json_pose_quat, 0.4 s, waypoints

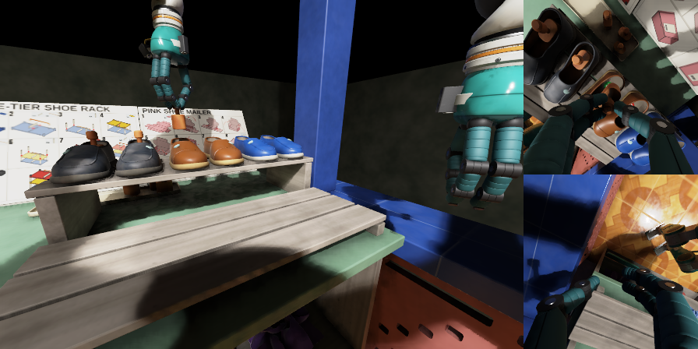R 433 -275 116, 2 0 -100, -86 51 -2, 31, tips 0 -24 146, 12 24 147, -12 23 147. L 668 202 252, 0 0 -100, 94 -33 0, 8, tips 0 12 144, 12 -12 146, -12 -13 146. Base. Head 0 15. Camera 190 0 203, 97 0 -26, 0 -100 0
{"right": {"position": [0.433, -0.275, 0.116], "rotation": [0.008, -0.495, 0.869, -0.006], "gripper": 0.031, "thumb": [0.000, -0.024, 0.146], "index": [0.012, 0.024, 0.147], "middle": [-0.012, 0.023, 0.147]}, "left": {"position": [0.668, 0.202, 0.252], "rotation": [0.001, 0.815, 0.579, 0.000], "gripper": 0.008, "thumb": [0.000, 0.012, 0.144], "index": [0.012, -0.012, 0.146], "middle": [-0.012, -0.013, 0.146]}, "base": [0.000, 0.000, 0.000], "head": [-0.001, 0.263]}

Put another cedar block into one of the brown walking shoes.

{"right": {"position": [0.433, -0.274, 0.115], "middle": [-0.012, 0.024, 0.147]}, "left": {"position": [0.668, 0.202, 0.217], "rotation": [-0.008, 0.841, 0.541, -0.013], "gripper": 0.000, "thumb": [0.000, 0.005, 0.141], "index": [0.012, -0.006, 0.143], "middle": [-0.012, -0.006, 0.144]}, "base": [0.000, 0.000, -0.001]}
